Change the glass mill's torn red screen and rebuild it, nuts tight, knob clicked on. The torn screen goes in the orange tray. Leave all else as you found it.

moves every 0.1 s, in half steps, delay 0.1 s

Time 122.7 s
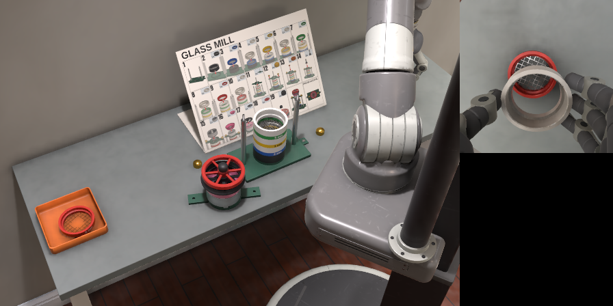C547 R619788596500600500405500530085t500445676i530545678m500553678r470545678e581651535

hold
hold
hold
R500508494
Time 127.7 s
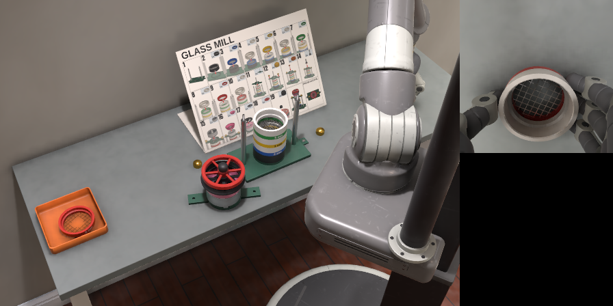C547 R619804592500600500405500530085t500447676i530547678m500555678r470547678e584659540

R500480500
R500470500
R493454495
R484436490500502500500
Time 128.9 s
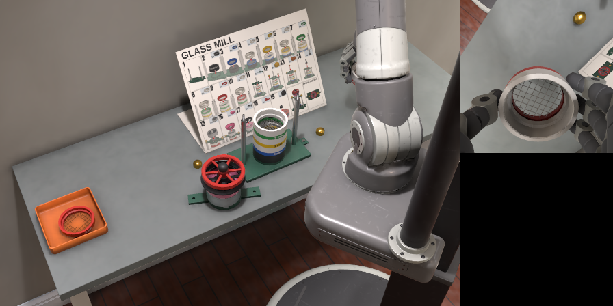C547 R591769576500600501409500542085t500447676i530547678m500555678r470547678e565629511

R409428446497512501500
R409428446497512501500
R407432446497512501500
R403438444497512501500
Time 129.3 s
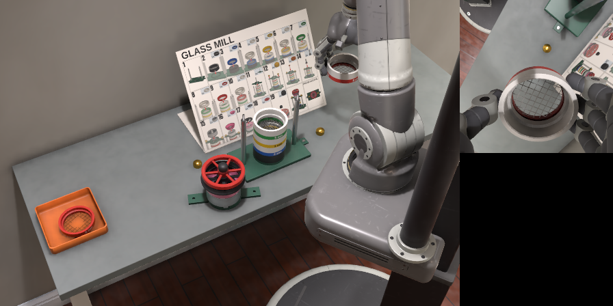C547 R570753564500600501414500550085t500447676i530547678m500555678r470547678e562619488

R397450442498512499500
R394470441498514499500
R393492438497514501500
R393514438497512501500
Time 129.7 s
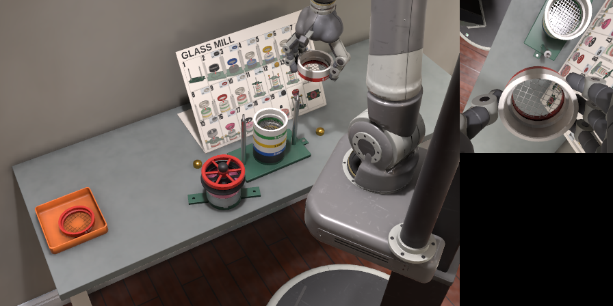C547 R548742551501600501419500559085t500447676i530547678m500555678r470547678e567615472

R403528444497512501500
R421538455497510501500
R444534467499506502500
R465522479499504502500
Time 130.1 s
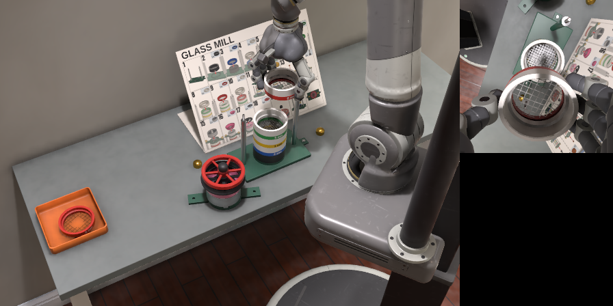C547 R527748538501600500425501566085t500447676i530547678m500555678r470547678e562615472

R481512489
hold
hold
hold
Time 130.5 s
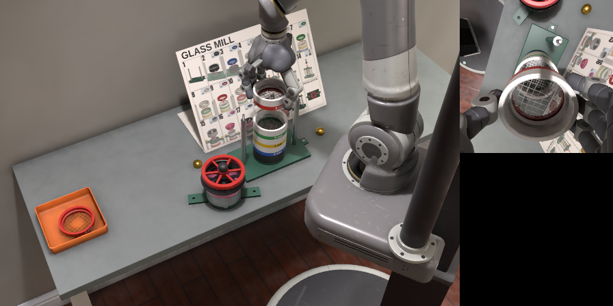C547 R522751535501600500426501568085t500447676i530547678m500555678r470547678e560616473

R502508501
R502522501
R501538498
R501550498
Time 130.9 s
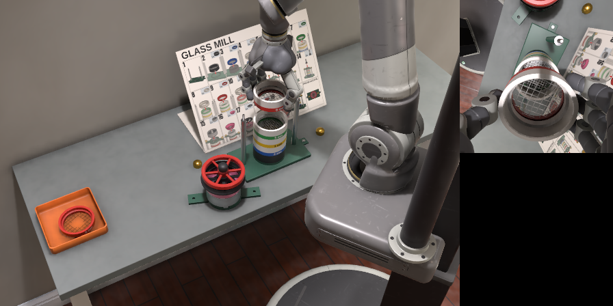C547 R522753535500600500426500568085t500447676i530547678m500555678r470547678e558616474

R503548499
R502538501
R502530501
R502524501
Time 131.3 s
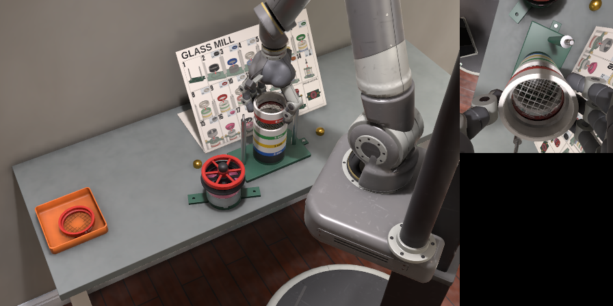C547 R522764535500600499426501568085t500447676i530547678m500555678r470547678e551619480

R500516500
R500508500
R501504498
R501504498
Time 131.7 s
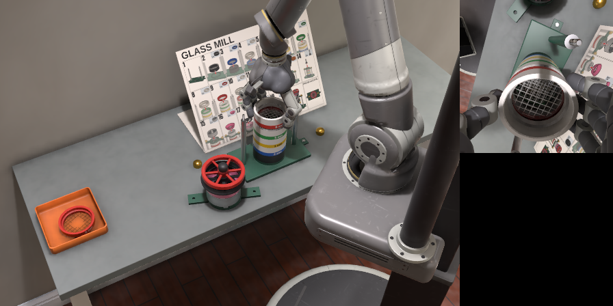C547 R522768535500600500426500568085t500447676i530547678m500555678r470547678e549620482

R500504500
R500504500
R500504500
R500504500
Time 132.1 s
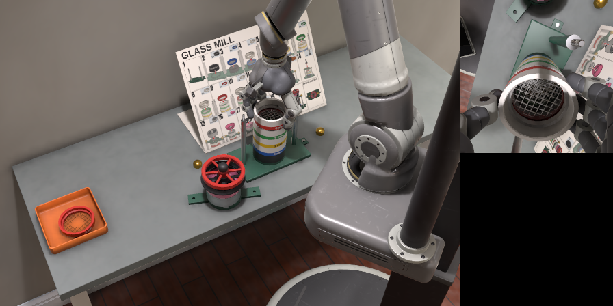C547 R522769535500600500426500568085t500447676i530547678m500555678r470547678e548620483

hold
hold
R500500500500502500500t500512499i500494499m500491500r500494500
Rt500504500i500498500m500497500r500498500
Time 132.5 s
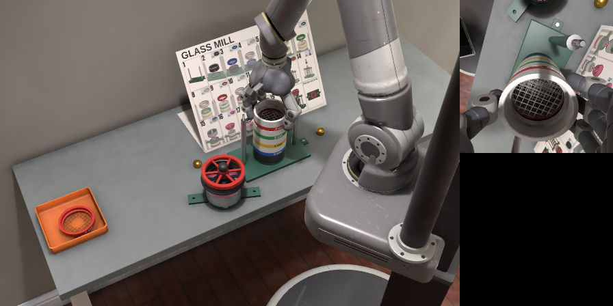C547 R522769535500600500426500568085t500447676i530547678m500555678r470547678e548620483

Rt500499500i500501500m500501500r500501500
R500498500t500498500i500502500m500502500r500502500
R500490500t500497500i500504500m500504500r500504500
R500480500t500496500i500505500m500504500r500505500
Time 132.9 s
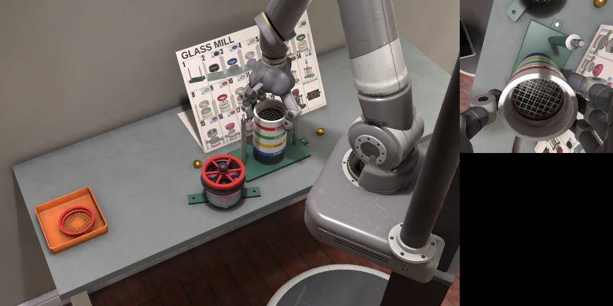C547 R522769535500600500427500568089t500444676i530548678m500557678r470549678e548620483

R500468500500498500500t500488500i500515500m500511500r500515500
R498458499t500487500i500516500m500511500r500516500
R496446499501500498500t500490500m500507500
R491442495503502497500m500501500
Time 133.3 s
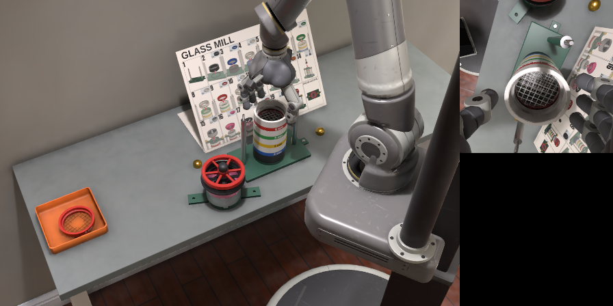C547 R522761535500600500426500568110t500434676i530563678m500567678r470563678e553618479

R475460480506504494500
R460486464510506489500
R445506451515508482500i500501500
R436514441518510479500
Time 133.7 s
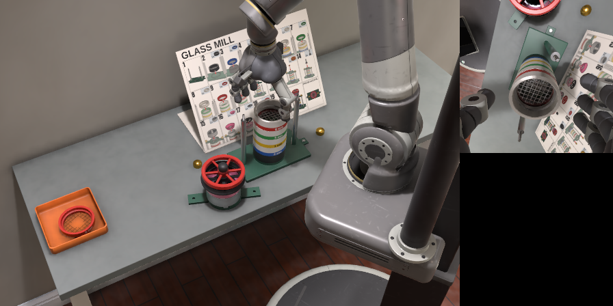C547 R516754530506600507429500571112t500431676i530566678m500567678r470566678e557616472

R428520434521512478500
R418526426524514475500e399526474
R415534423525516471500e377542469
R416542425523516470500e371558481
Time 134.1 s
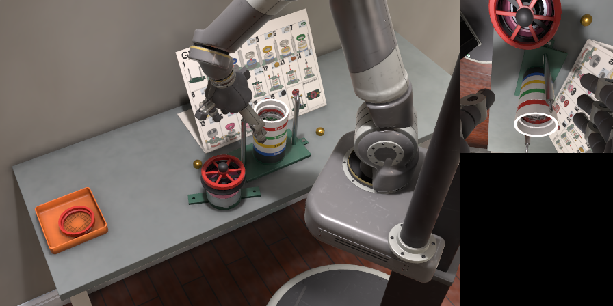C547 R500759515526594521436500577112t500431676i530566678m500567678r470566678e542619468

R426550433521514471500e374568485
R439556444518512473500
R445560451518512474500
R448564454518512474500
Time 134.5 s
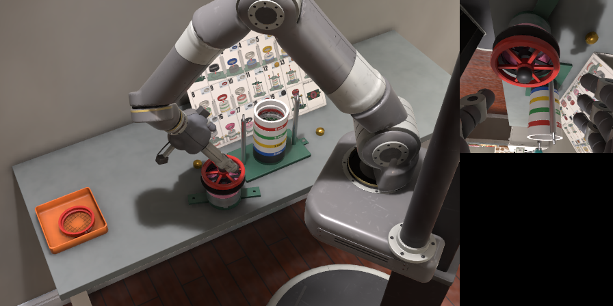C547 R485770501549581531446500584112t500431676i530566678m500567678r470566678e513634463

R455568460515510476500
R462566465512508479500
R473550475508506484500
R486530486505504491500
